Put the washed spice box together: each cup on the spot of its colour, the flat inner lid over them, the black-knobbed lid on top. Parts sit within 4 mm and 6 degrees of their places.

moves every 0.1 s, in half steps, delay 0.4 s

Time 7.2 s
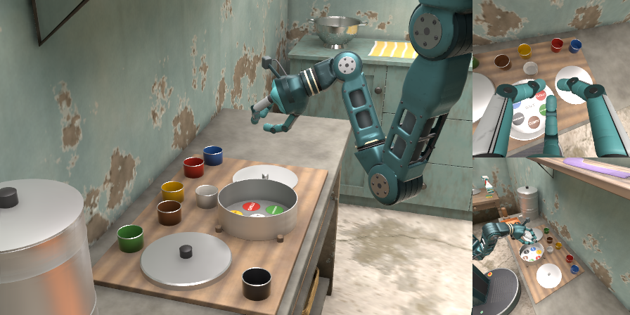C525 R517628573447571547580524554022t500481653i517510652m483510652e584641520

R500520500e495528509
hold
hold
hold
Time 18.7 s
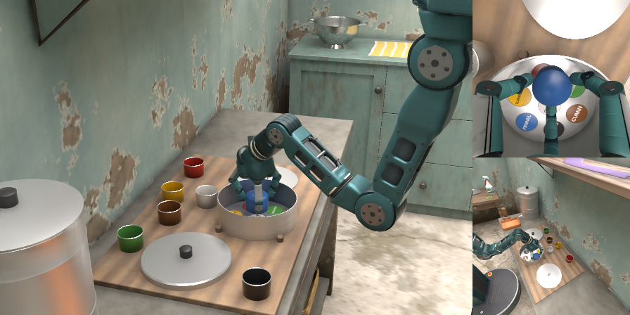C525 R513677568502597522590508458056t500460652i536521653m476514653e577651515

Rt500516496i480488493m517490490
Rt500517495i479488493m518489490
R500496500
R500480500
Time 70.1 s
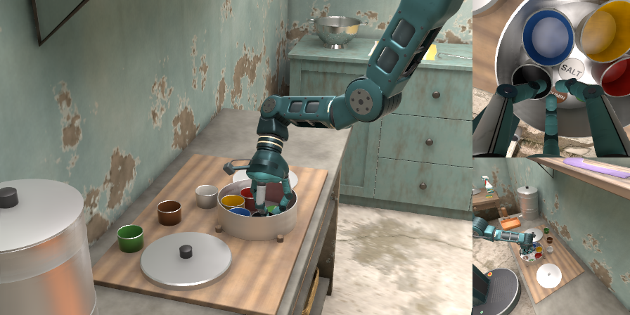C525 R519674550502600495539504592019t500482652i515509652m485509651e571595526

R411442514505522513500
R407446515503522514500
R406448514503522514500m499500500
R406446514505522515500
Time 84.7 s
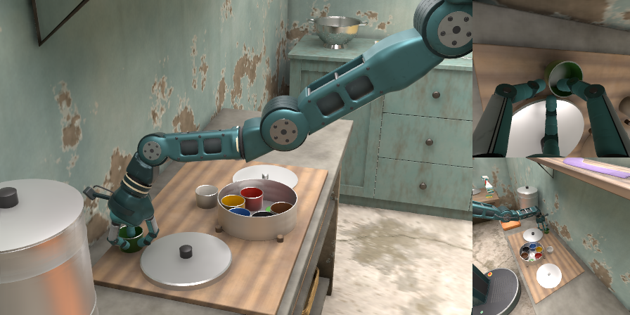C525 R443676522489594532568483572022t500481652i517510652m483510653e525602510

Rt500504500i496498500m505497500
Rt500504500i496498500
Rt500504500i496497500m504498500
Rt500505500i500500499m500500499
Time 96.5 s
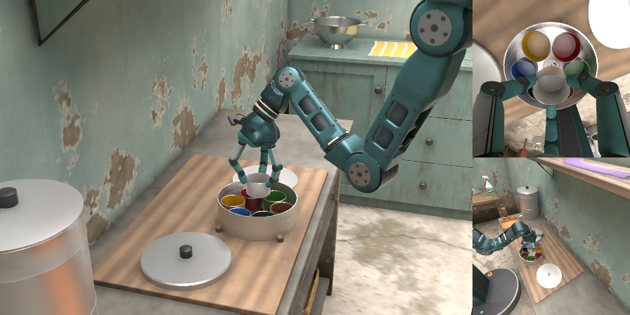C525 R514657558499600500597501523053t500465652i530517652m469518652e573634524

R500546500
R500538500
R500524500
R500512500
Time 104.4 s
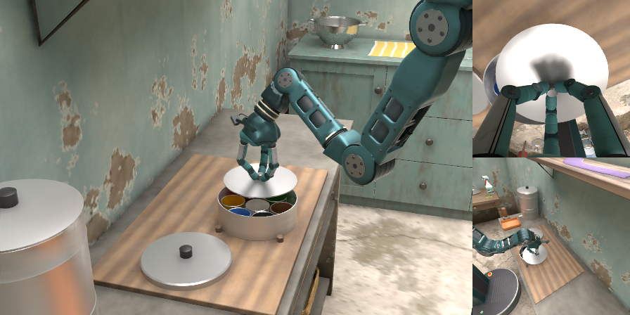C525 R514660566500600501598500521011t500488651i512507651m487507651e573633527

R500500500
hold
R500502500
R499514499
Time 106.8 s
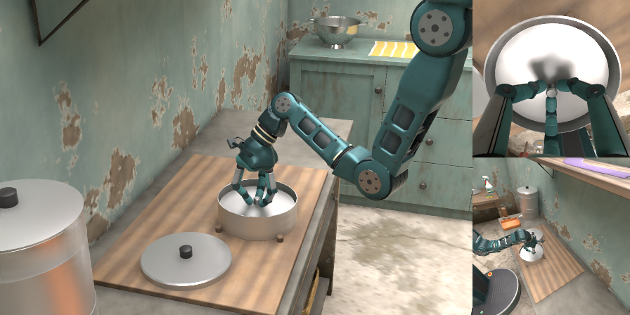C525 R513670557500600500598500521030t500477651i520512651m479512651e577636520

Rt500504500i498499501m502499501
hold
Rt500504500i496498500m504498500
Rt500504500i496498500m504498500
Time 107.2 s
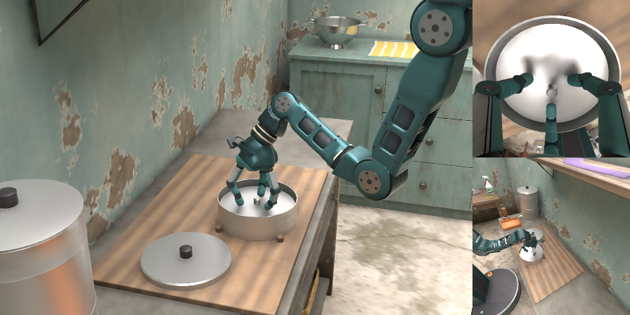C525 R513670558500600500598500521061t500460652i533519652m467519652e577636520

Rt500506499i491495498m509495498
Rt500516495i479488492m521488492
Rt500524491i470483485m529483485
Rt500496502i506503502m495503502
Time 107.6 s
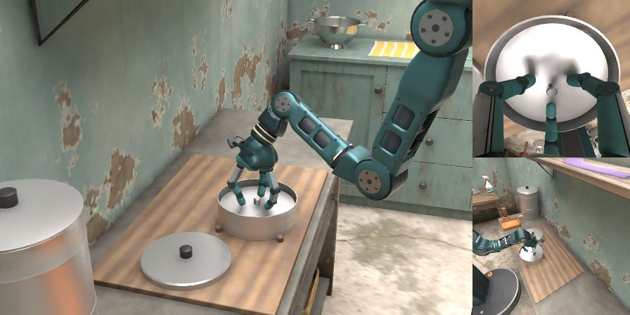C525 R513670558500600500598500521052t500466652i530517652m470517652e576636520

R497486497i516509507m484509507
R493464493t500484505i520511507m481511507
R481454480t500494501i509505502m492505502
R463460461t500499500i502501500m498501500
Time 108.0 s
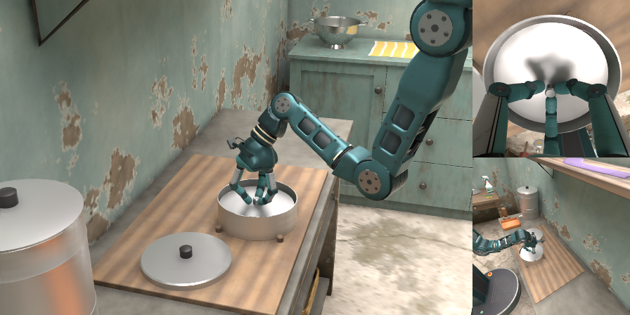C525 R513671557500600500598500521015t500482648i513507646m487508646e577636520

R445478441m501499500
R435494426
R429504421i499499500
R426508418
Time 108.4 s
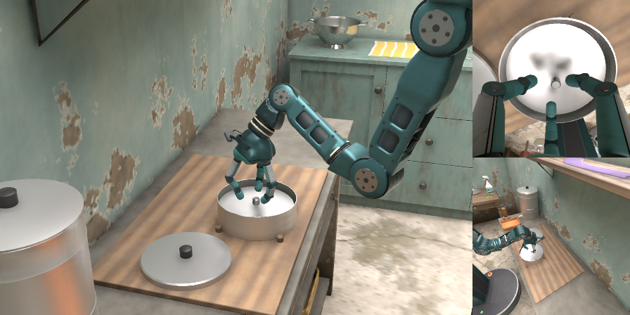C525 R509663553499600500598500521051t500467652i530517653m471517652e573635520

R426510418
R426508418499500501500
R429508421
R430510422
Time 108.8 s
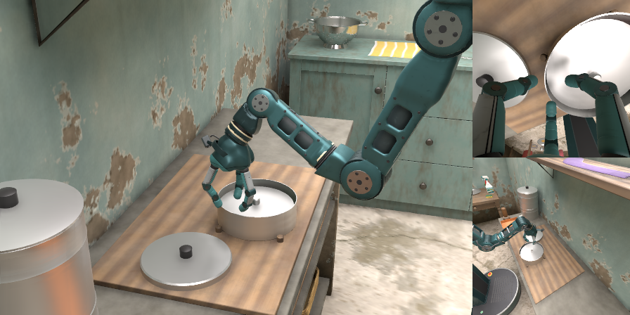C525 R495663538500600500598500521049t500467652i528516652m472516653e567633517

R440514432
R455522448
R473520470
R490512488
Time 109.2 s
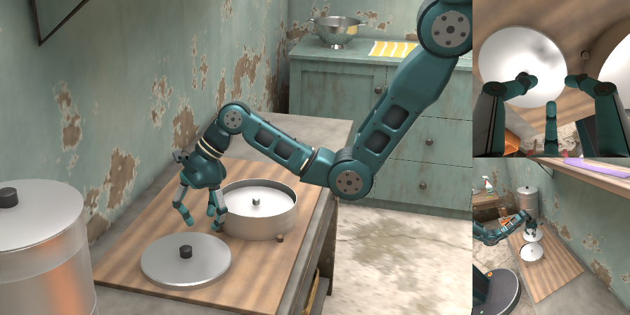C525 R478665519500600500598500521049t500467652i528516652m472516653e558630512

R497502497
hold
hold
R501518501
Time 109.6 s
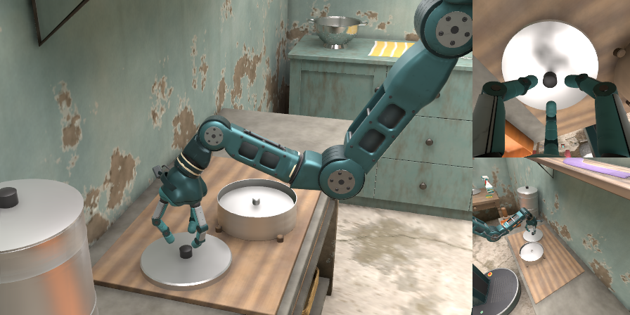C525 R473669514500600500598500521049t500467652i528516652m472516653e554628509

R501538501
R501544501500500497500
R500536500
R499520499500500500500
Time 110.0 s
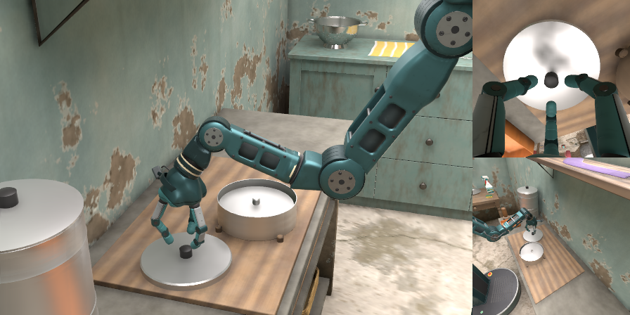C525 R473671513500600500598501521049t500467652i528516652m472516653e554629509

hold
R500500500
hold
Rt500503500i498499500m503498500
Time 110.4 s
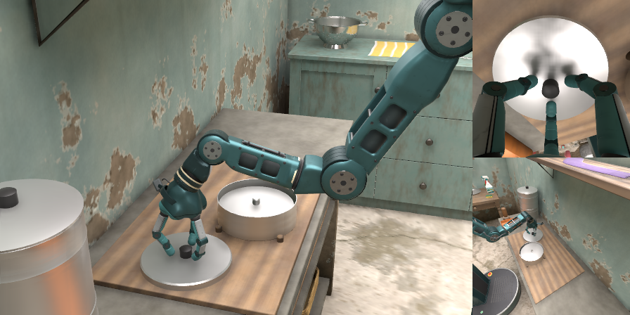C525 R473677514501600500598499521049t500467652i528516652m472516653e555629509

Rt500505500i496498500m505497500
Ri496498500
Rt500505500i496498500m505497500
Rt500505500i496497500m505497500
Rt500505500i496498500m505497500
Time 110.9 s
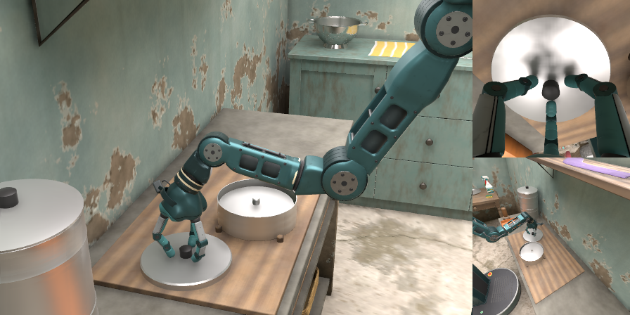C525 R473677514500600500598500521044t500470652i527515652m474515653e555629509

Rt500505500i496497500m505497500
Rt500505500i496497500m505497500
Rt500505500i496497500m505497500
Rt500499500i496497500m501500500
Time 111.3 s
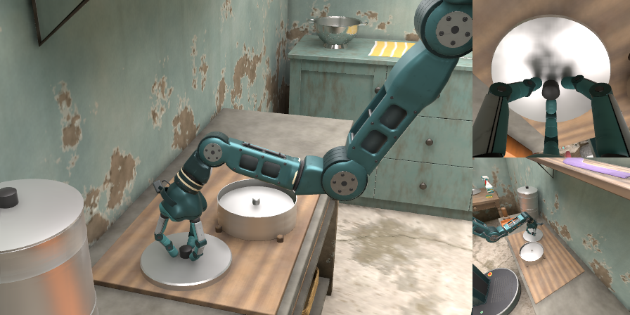C525 R473677514500600500598500521031t500477652i521512652m480511653e555629509

Rt500502499i499499499m503498498
Rt500512495i487492493m515491492
Rt500521490i477487486m525485484
Rt500521490i476486485m526485484
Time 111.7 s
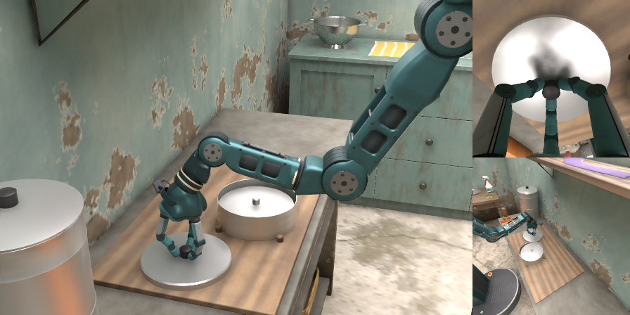C525 R473677514500600500598500521024t500479653i518510652m483510653e555629509

R500496500
R500476500m524486484
R500450500
R502424504
R507412510
R522422526t500522488i474485483m527484482
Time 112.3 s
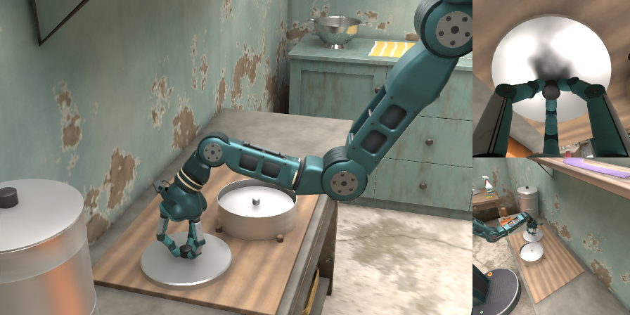C525 R473676513500600500598500521022t500481652i517510652m484509652e555629509

R539444541500500500500t500525486i471483479m530482478
R558470561t500527484i468482476m532481475
R570488575
R576498583
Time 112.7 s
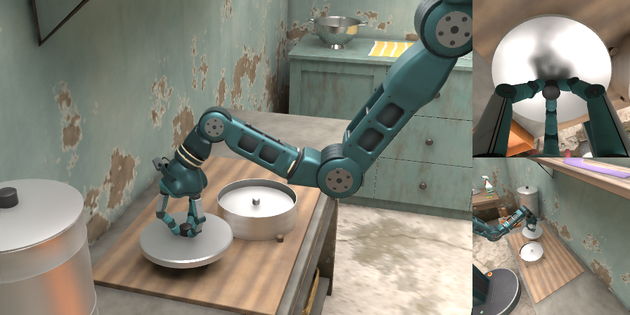C525 R476659517500600500598500521022t500481652i517510652m484509652e553628510

R577502584
R577502584
R576502583
R571500582
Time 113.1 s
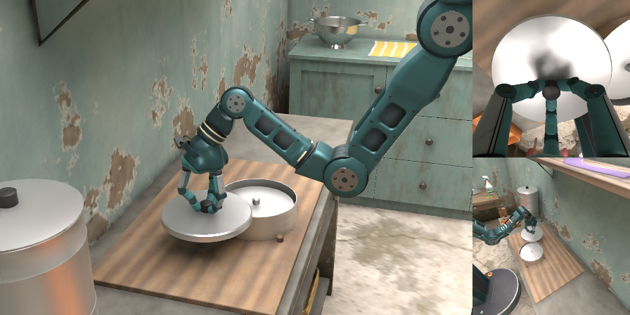C525 R491656532499600500598501521021t500481652i517510652m484509652e560631515

R568502576
R558500564
R543500548
R522500526
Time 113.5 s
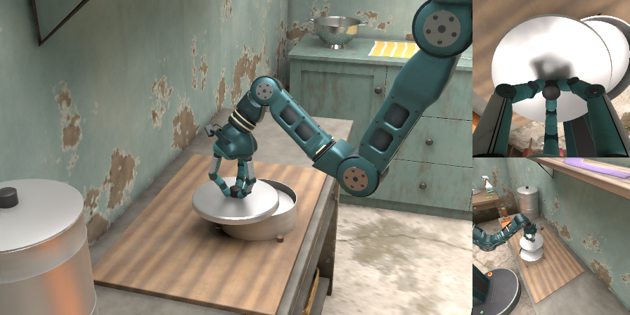C525 R506656549499600500598501521021t500481652i517510652m484509652e569633521

R509500508
hold
hold
R499518499
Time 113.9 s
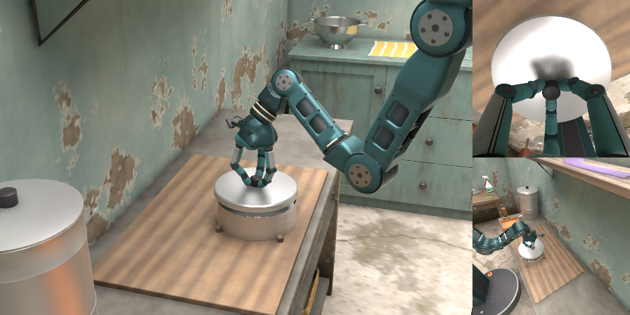C525 R513657558500600500598500521021t500481652i517510652m484509652e572634524

R499536499
R499538499
R500528500
R500514500
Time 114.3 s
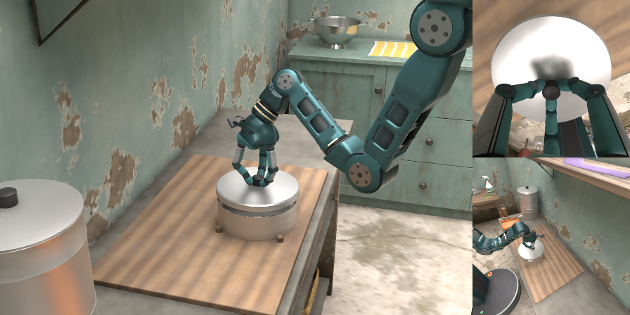C525 R513658558500600500598500521021t500481652i517510652m484509652e573634524

hold
hold
R500502500t500521489i475485484m525485484
Rt500507497i491495496m509494496
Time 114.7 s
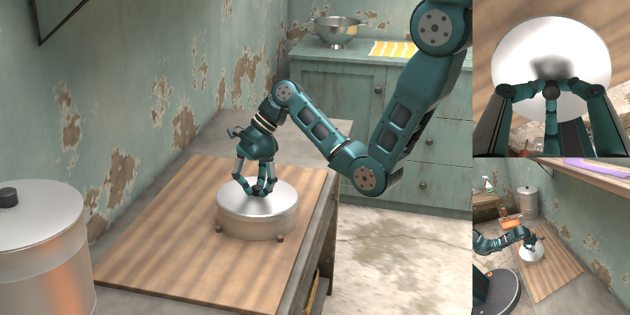C525 R513664558500600500598500521021t500481652i517510652m484509652e575635522

Rt500499500i501500500m499500500
Rt500499500
Rt500499500i501501500m499501500
Rt500498500i501501500m499501500
Rt500495500i505503500m494503500
Rt500489500i510506500m488507500
Rt500491500i508505500
Ri505503500
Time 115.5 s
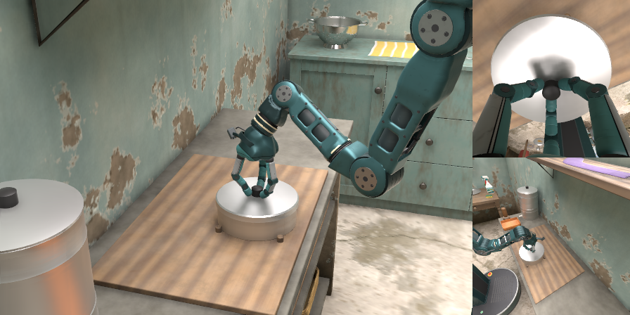C525 R513664558500600500598500521027t500478652i519511652m482510653e575635522

hold
hold
R500496500
R500476500502500504500
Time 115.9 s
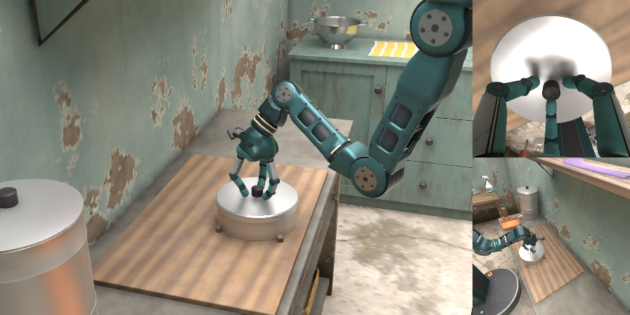C525 R513664558500600500598500521047t500468652i527516652m472516652e575635522

R500456500505500507500m501499500
R503446500511500515500
R503448497517500526500
R506450497520500532500
R504450498521500530500
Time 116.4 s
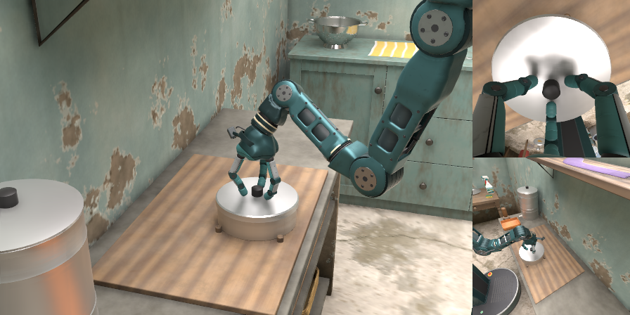C525 R513661558498600501598502521050t500468652i528516652m470517653e575635522

R503450500521500530500
R501452499520500532500
R501452499521500533500m501500500
R503452497523500532500
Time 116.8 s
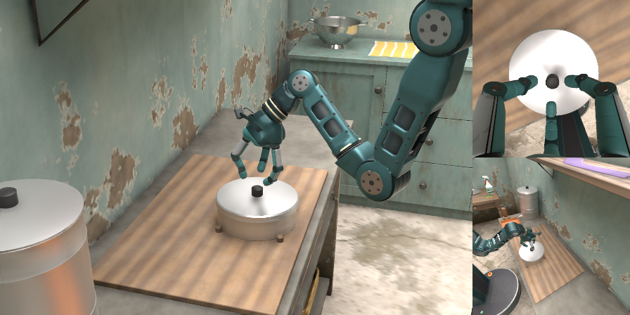C525 R514649558478597514596518523049t500468652i528516652m471517652e581637517

R504452498521500530500
R504458498518500528500
R500474500511500518500
R500490500505500507500
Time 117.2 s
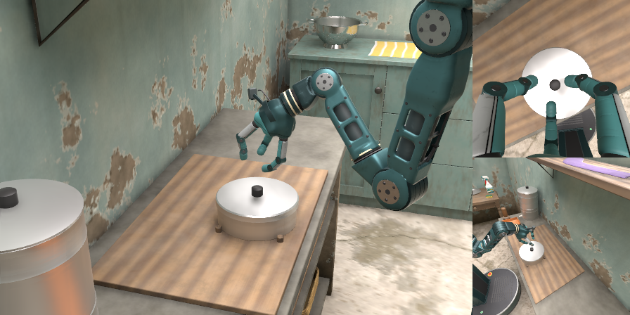C525 R513638558457586528589536527048t500468652i528516652m472516652e588639510

hold
hold
hold
hold
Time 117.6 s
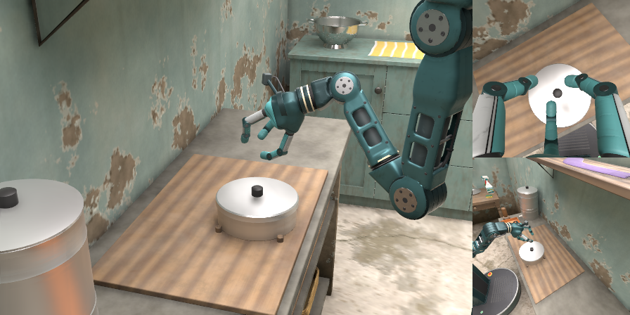C525 R514632558446577535584545531048t500468652i528516652m472516652e593639506

hold
hold
hold
hold
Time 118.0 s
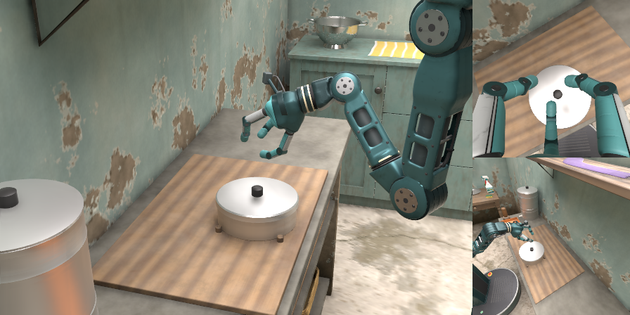C525 R514632558446577536584545531048t500468652i528516652m472516652e593639506

hold
hold
hold
hold
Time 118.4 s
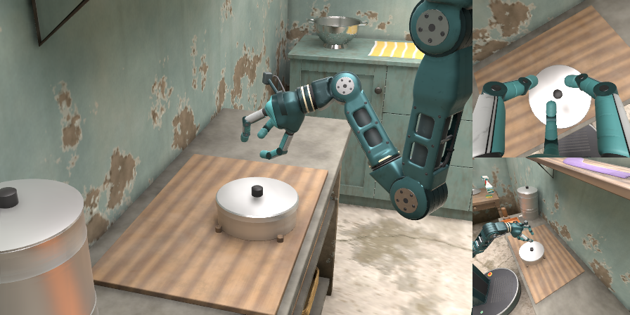C525 R514632558446577535584545531048t500468652i528516652m472516652e593639506

hold
hold
hold
hold
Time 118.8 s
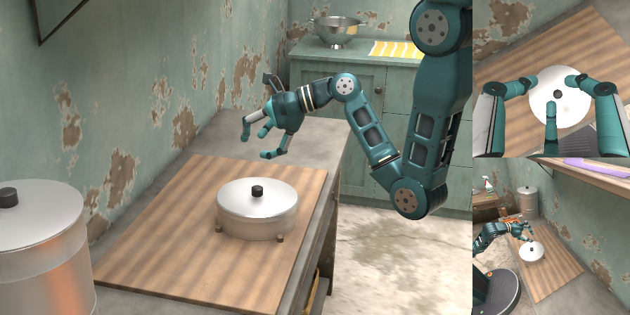C525 R514632558446577535584545531048t500468652i528516652m472516652e593639506

done
